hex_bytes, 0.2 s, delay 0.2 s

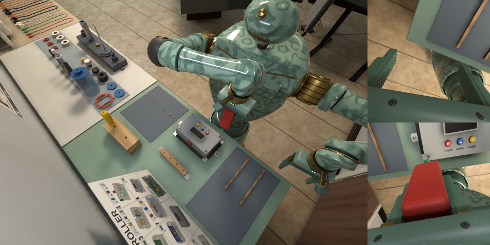R 170 525 333, 0 100 -1, -76 0 65, 42. L 420 630 151, 0 100 0, -83 1 56, 90. Base. Camera 1616, 0 86 51, 100 0 0

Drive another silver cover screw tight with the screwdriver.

7EF8087987F980E7FCB5E8008008008008008002E3800800800
